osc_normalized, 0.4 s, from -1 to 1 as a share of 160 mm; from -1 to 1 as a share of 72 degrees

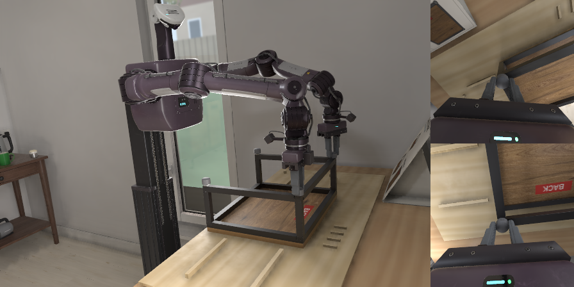R 650 -207 195, -1 0 -100, 3 100 0, 27. L 646 213 195, 0 0 -100, -50 -87 0, 28. Base. Camera 996 -1176 564, -53 83 -21, 85 52 -9

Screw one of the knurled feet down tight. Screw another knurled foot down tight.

[0.000, 0.003, 0.004, 0.006, 0.001, -0.292, 1.00, 0.003, 0.001, 0.005, -0.005, -0.002, -0.284, 1.00, 0.000, 0.000, 0.000]
